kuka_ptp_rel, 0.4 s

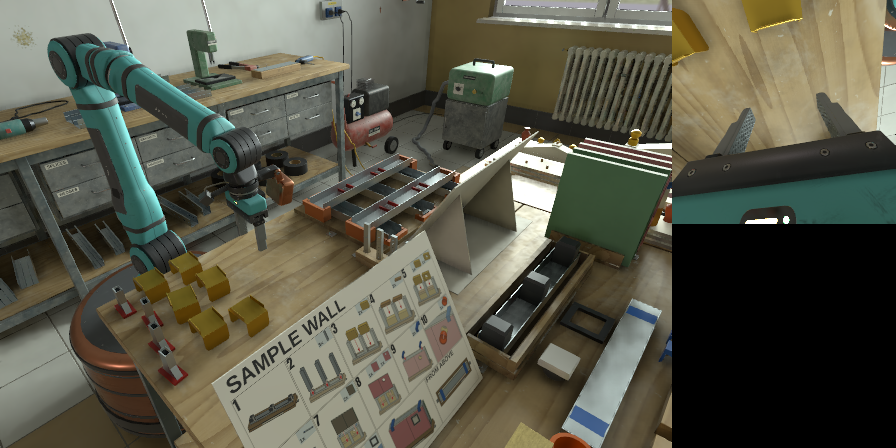R joints 10 -12 121 0 70 -74, 514 -78 108, 0 1 -100, -90 44 0, 80. Base. Camera 1058 -745 664, -36 76 -53, 91 41 -4

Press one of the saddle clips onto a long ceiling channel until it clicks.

PTP_REL {A1 9.85, A2 -1.63, A3 2.24, A4 0.11, A5 -0.86, A6 -9.28}
